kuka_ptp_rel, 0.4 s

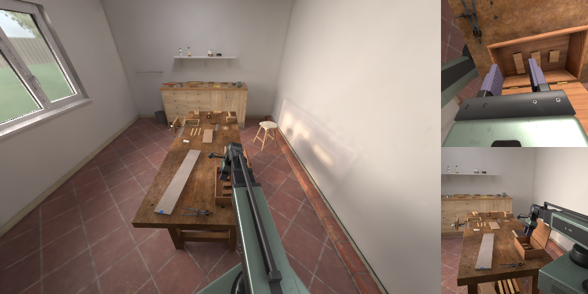R joints 24 61 61 18 -90 95, 548 -165 176, 13 28 -95, 88 -48 -2, 49. Torso joints 741. Base. Camera 33 128 779, 72 -39 -57, -47 -88 0

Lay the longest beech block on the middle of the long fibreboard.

PTP_REL {A1 -1.93, A2 0.3, A3 0.3, A4 -13.69, A5 -0.12, A6 -0.94}
